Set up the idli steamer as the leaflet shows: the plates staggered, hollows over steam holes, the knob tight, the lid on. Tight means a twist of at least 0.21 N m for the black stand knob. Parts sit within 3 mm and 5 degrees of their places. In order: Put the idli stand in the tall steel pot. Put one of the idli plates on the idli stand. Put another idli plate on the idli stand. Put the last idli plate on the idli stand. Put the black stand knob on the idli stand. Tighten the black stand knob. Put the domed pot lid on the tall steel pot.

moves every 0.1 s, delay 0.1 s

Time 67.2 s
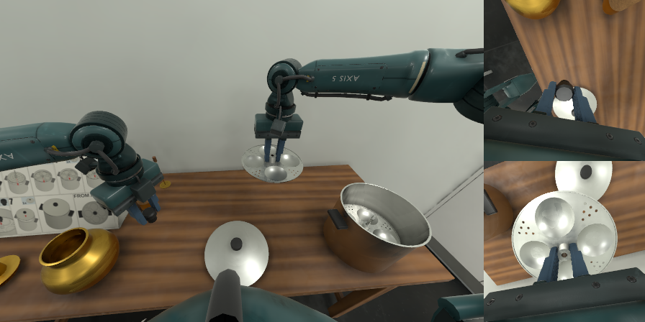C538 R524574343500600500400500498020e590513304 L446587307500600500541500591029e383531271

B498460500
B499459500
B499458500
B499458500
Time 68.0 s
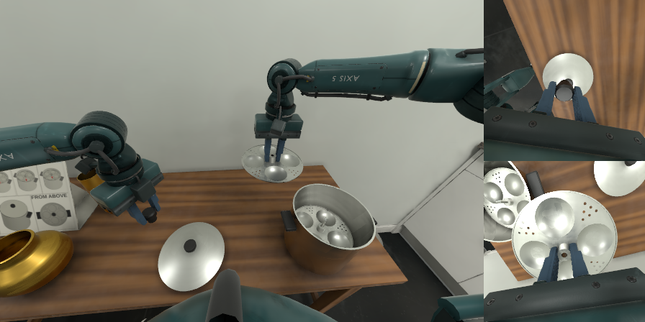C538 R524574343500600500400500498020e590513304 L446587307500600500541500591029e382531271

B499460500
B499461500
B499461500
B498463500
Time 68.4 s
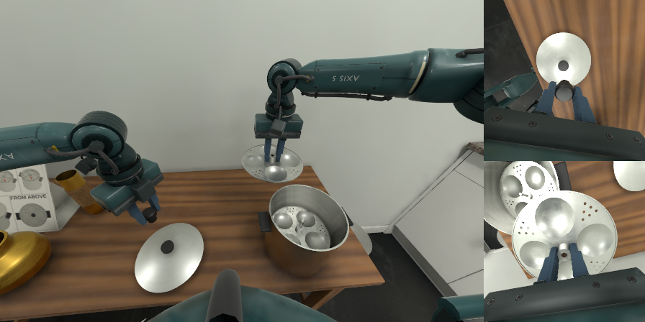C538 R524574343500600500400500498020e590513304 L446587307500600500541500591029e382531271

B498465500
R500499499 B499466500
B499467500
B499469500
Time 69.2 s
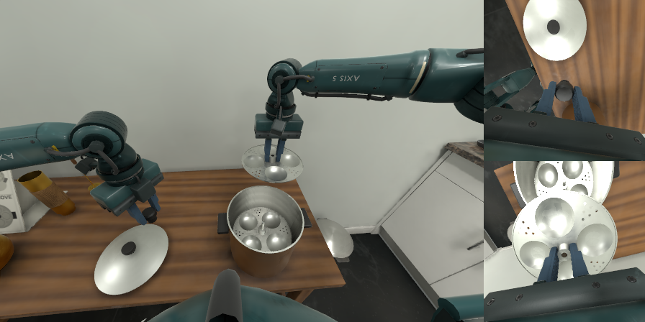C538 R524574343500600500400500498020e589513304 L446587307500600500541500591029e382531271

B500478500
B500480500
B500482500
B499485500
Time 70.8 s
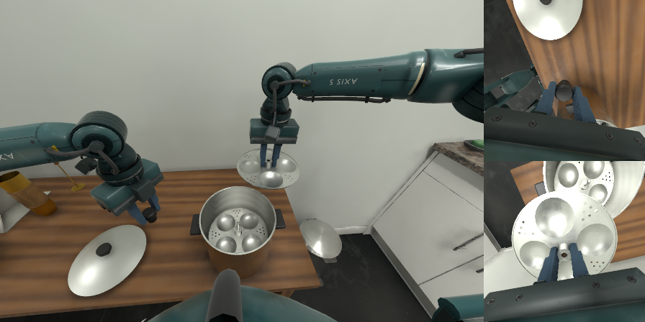C538 R517576335500600500400500498020e585512305 L446587307500600500541500591029e380531271

R467511459e479493504
R468514460
R472517466500501500500
R482519478
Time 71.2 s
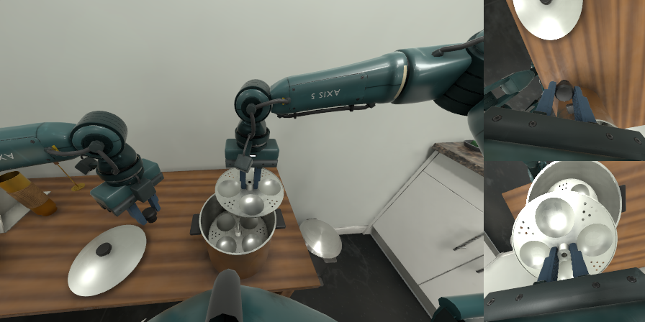C538 R504582319500600501400500498020e575510307 L446587307500600500541500591029e380531271

R493518491
R499511498
R500504500
hold
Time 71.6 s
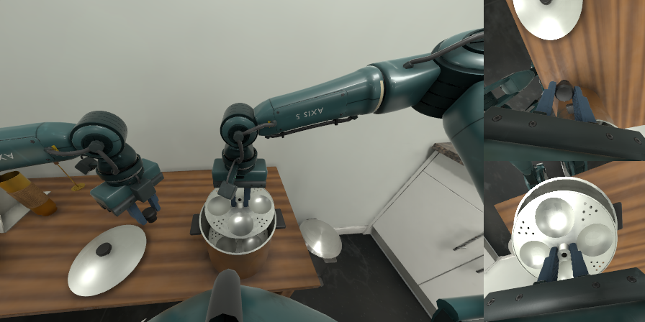C538 R501588314500600500400500498020e573512308 L446587307500600500541500591029e380531271

hold
R498507497500499499500
R496515494500498499500
R496523494500498499500
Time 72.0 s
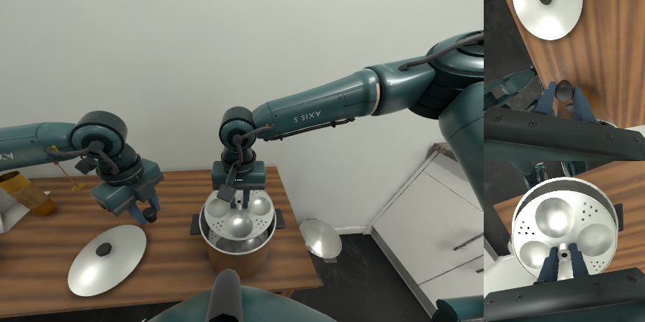C538 R500590314501600500400501497020e572512309 L446587307500600500541500591029e380531271

R498526497e492510505
R499522499500499500500e493508504
R500515500
R500513500
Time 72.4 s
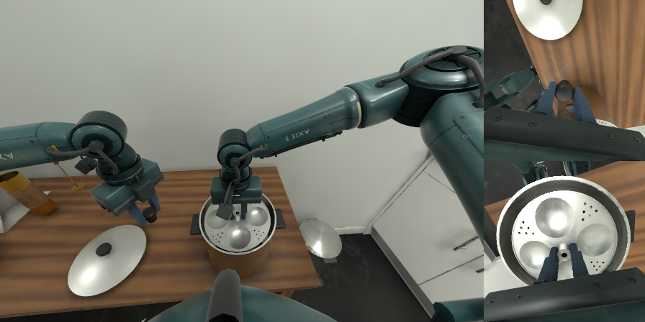C538 R499600312501600500400501495020e569517311 L446587307500600500541500591029e380531271

R500514499
R500519499
R500523499
R500519500
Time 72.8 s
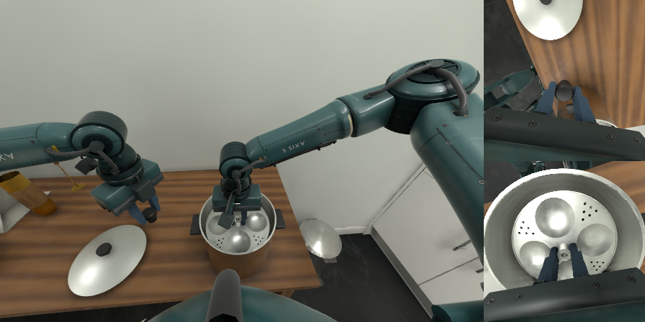C538 R499607312501600500400501495020e568520312 L446587307500600500541500591029e380531271

R500512500
hold
R500501500
hold
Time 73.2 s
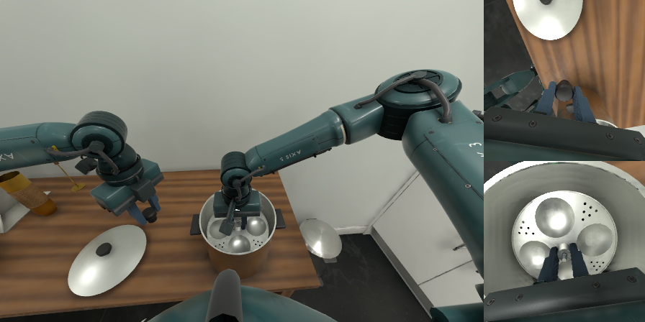C538 R499612312501600500400501495020e566523313 L446587307500600500541500591029e380531271

hold
R499500500500500500525
R499499500
R500492500
R500482500
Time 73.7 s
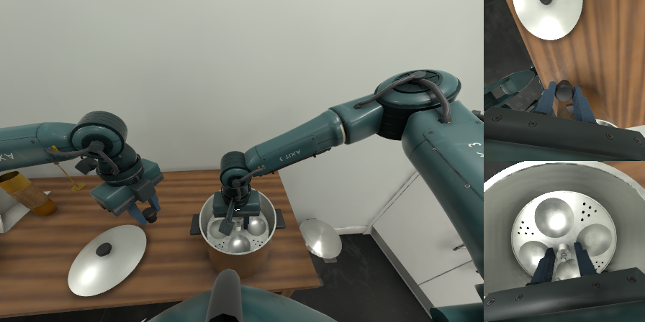C538 R499610312501600500400501495044e567522313 L446587307500600500541500591029e380531271

R500469499
R501460500e507476491 L500498500
R503454500 L501491500
R507454501 L504483501
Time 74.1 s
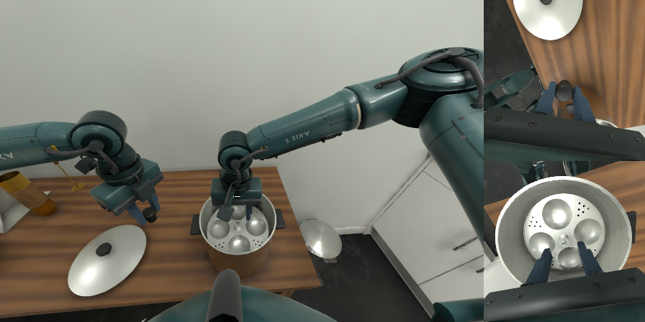C538 R499597312501600501400501495045e569516311 L446586307500600500541500591029e380531271

R522466504 L518479503
R538482509 L532480505
R547494512 L545488506
R550500513e546505484 L551495507500499500500
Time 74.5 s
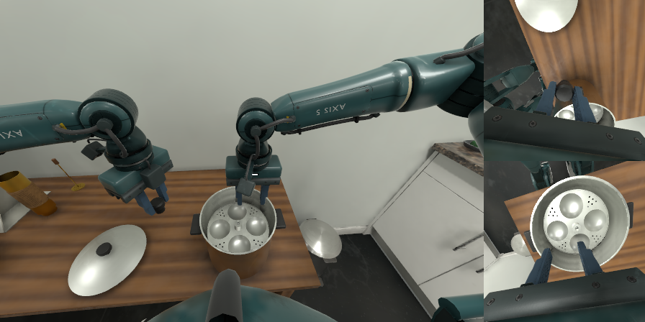C538 R513585315501600501400501495045e585511305 L458578309500600500541500591029e389526280

R550503512500500500500e545506481 L554500507
R550503512e543508479 L553500507
R550503512500500500500e541511477 L553500507
R549502511e537512476 L552501507501499499500
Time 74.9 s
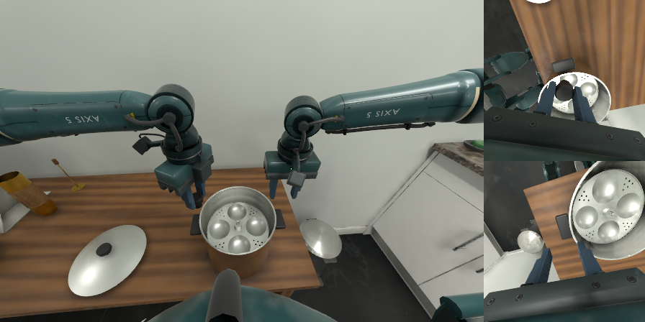C538 R531586320500600500400500495045e599514298 L478578311500600500541500591029e403523291

R547502511e534512475 L552508507
R543502510500500500500e528511477 L547516506
R533502508 L531529504
R521501506 L515538502
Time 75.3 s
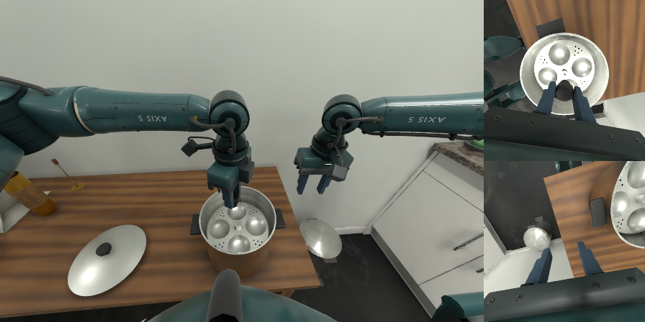C538 R551587325499600500400499495045e615520286 L500584314500600500540500592029e425525302

R509500503 L504534501
L500524501
L499512500
hold
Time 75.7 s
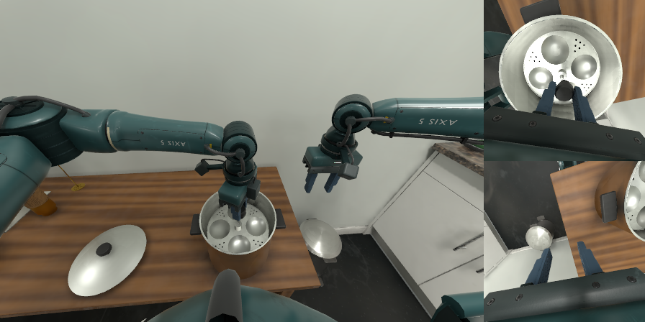C538 R554587326500600500400500495045e617520285 L501595314501600500540499592029e427530303

hold
L497504498
L496508497
L496510497
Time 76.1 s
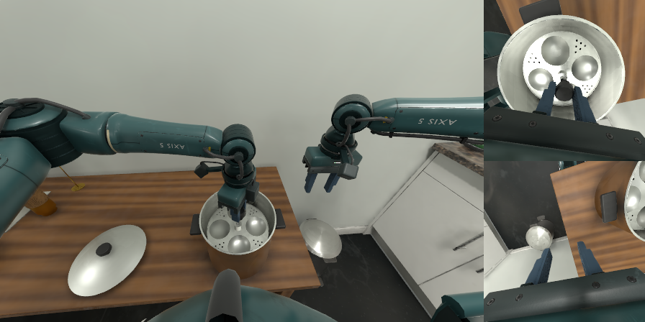C538 R554587326500600500400500495045e617520285 L500597314501600500540499592029e426531303

L497510498
L498509499
L500508500e500499500
Le501498500
